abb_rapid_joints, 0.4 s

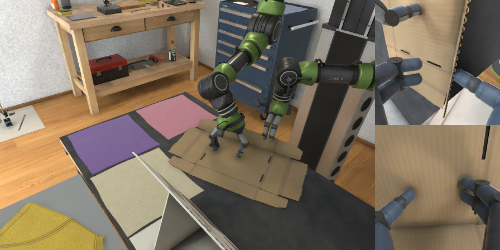R joints -21 15 64 39 -87 76, 477 10 20, 1 0 -100, 51 -86 0, 65, tips 0 -42 146, 12 41 147, -12 40 147. L joints -42 -15 103 5 -89 72, 351 70 50, 49 29 -82, -71 -41 -57, 39, tips 0 29 129, 12 -27 130, -12 -27 130. Torso joints 774. Base. Camera 962 540 617, -43 -70 -58, -86 51 1
T_ROB_R: MoveAbsJ [-21.5,15.4,63.6,39.3,-87.3,75.6], vmax, fine, tool0;
T_ROB_R: g_MoveTo 65.2;
T_ROB_R: Set_thumb [0.0,-41.9,145.7];
T_ROB_R: Set_index [11.5,40.5,146.7];
T_ROB_R: Set_middle [-11.5,40.4,146.6];
T_ROB_L: MoveAbsJ [-41.5,-14.8,102.5,4.8,-89.4,71.8], vmax, fine, tool0;
T_ROB_L: g_MoveTo 38.8;
T_ROB_L: Set_thumb [0.0,28.5,129.0];
T_ROB_L: Set_index [11.5,-27.4,130.4];
T_ROB_L: Set_middle [-11.5,-27.4,130.4];
Set_torso [774.2];
Set_base [0.0,0.0,0.0];

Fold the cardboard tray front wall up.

T_ROB_R: MoveAbsJ [-21.3,15.8,61.6,39.8,-86.7,74.4], vmax, fine, tool0;
T_ROB_R: g_MoveTo 69.1;
T_ROB_R: Set_thumb [0.0,-43.9,145.7];
T_ROB_R: Set_index [11.5,41.3,147.5];
T_ROB_R: Set_middle [-11.5,43.6,147.5];
T_ROB_L: MoveAbsJ [-38.2,-12.8,101.9,4.7,-91.0,68.8], vmax, fine, tool0;
T_ROB_L: g_MoveTo 34.8;
T_ROB_L: Set_thumb [0.0,24.3,127.3];
T_ROB_L: Set_index [11.5,-27.7,130.5];
T_ROB_L: Set_middle [-11.5,-27.7,130.5];
